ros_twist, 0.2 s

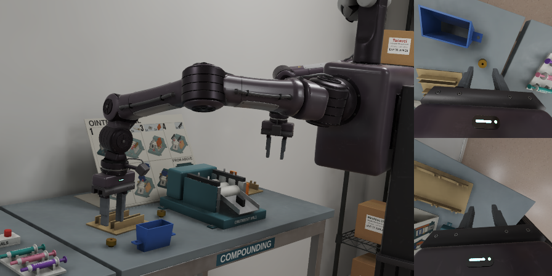R 460 -357 152, 0 0 -100, -95 -32 0, 40. L 526 429 75, -1 0 -100, 3 100 0, 44. Base. Camera -428 1528 549, 52 -84 -17, -84 -54 8

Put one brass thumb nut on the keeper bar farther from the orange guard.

right_twist: {linear: {x: 0.002, y: 0.001, z: -0.001}, angular: {x: 0.00, y: 0.00, z: 0.00}}
right_gripper: {position: 0.040}
left_twist: {linear: {x: 0.000, y: 0.006, z: -0.082}, angular: {x: 0.00, y: -0.02, z: 0.31}}
left_gripper: {position: 0.044}
cmd_vel: {linear: {x: 0.000, y: 0.000}, angular: {z: 0.00}}
